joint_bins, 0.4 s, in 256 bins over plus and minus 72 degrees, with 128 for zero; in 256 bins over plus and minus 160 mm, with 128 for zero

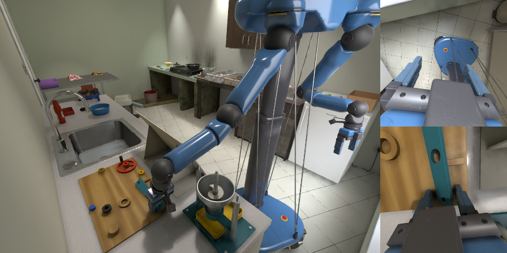R joints 70 40 38 -16 -77 89, 215 -771 25, -25 -11 -96, -42 91 0, 52. L joints -4 -38 136 0 -92 4, 226 205 77, 10 0 -99, 0 -100 0, 94. Torso joints 845. Base. Camera 730 -790 634, -85 26 -46, 30 95 -2

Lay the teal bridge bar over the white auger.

128 128 128 128 128 128 134 128 128 128 128 128 128 255 128 128 128 128
